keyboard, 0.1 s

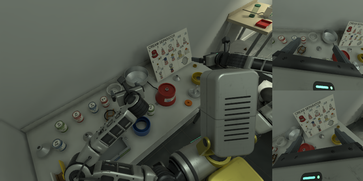R 344 513 637, -25 51 82, 96 0 30, 110. L -84 513 425, -32 51 80, 93 0 37, 110. Base. Camera 873, -4 78 63, 100 6 0

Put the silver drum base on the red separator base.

R> d4 f13 q3 x40 L> a5 f11 w2 q1 x4
